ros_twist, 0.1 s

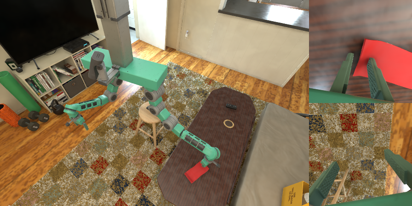R 330 -320 588, 0 0 -100, 0 -100 0, 104. L 145 762 438, 0 0 -100, 87 -49 0, 31. Base. Camera 716 570 1733, -60 -28 -75, -42 91 0

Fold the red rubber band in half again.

right_twist: {linear: {x: 0.000, y: 0.000, z: 0.000}, angular: {x: 0.00, y: 0.00, z: 0.00}}
right_gripper: {position: 0.104}
left_twist: {linear: {x: 0.013, y: -0.004, z: -0.007}, angular: {x: 0.00, y: 0.00, z: 0.00}}
left_gripper: {position: 0.014}
cmd_vel: {linear: {x: 0.000, y: 0.000}, angular: {z: 0.00}}
